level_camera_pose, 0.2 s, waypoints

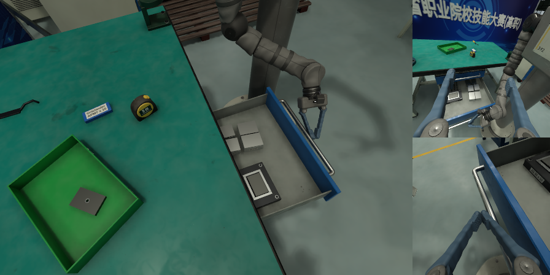R 371 797 466, 11 70 -71, -99 1 -14, 0. L 421 255 464, -95 30 9, 10 0 100, 124. Camera 1351, -7 85 51, 100 8 0
R593699367511570429401501486000 L605564366405530509510500600124

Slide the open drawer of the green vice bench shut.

R586699364506569428400500491000
